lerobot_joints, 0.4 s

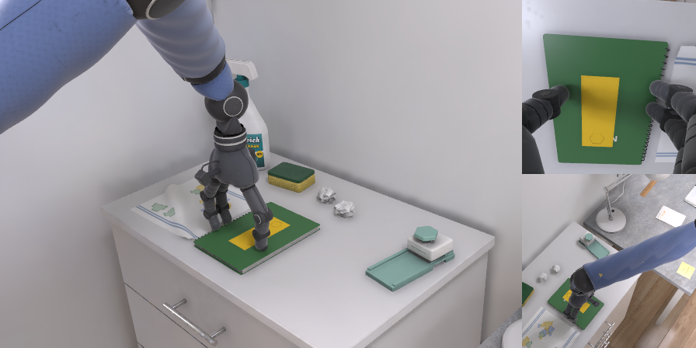R joints -19 124 -7 103 -54 26 70, 603 -718 37, 1 1 -100, 71 71 2, 99, tips 0 -62 176, 15 60 178, -15 60 178. Torso joints 545. Camera -427 -874 658, 89 9 -44, 6 -99 -9
{"j1.pos": -18.5, "j2.pos": 124.4, "j3.pos": -6.8, "j4.pos": 103.0, "j5.pos": -54.0, "j6.pos": 25.6, "j7.pos": 70.3, "grip.pos": 65, "thumb_x.pos": 0.0, "thumb_y.pos": -61.6, "thumb_z.pos": 176.3, "index_x.pos": 15.2, "index_y.pos": 59.9, "index_z.pos": 177.8, "middle_x.pos": -15.2, "middle_y.pos": 60.3, "middle_z.pos": 177.6, "t1.pos": 545.0}

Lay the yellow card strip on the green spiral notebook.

{"j1.pos": -18.1, "j2.pos": 124.9, "j3.pos": -7.0, "j4.pos": 103.0, "j5.pos": -54.0, "j6.pos": 26.1, "j7.pos": 70.3, "grip.pos": 71, "thumb_x.pos": 0.0, "thumb_y.pos": -66.2, "thumb_z.pos": 176.3, "index_x.pos": 15.2, "index_y.pos": 65.2, "index_z.pos": 177.8, "middle_x.pos": -15.2, "middle_y.pos": 65.1, "middle_z.pos": 177.7, "t1.pos": 544.7}
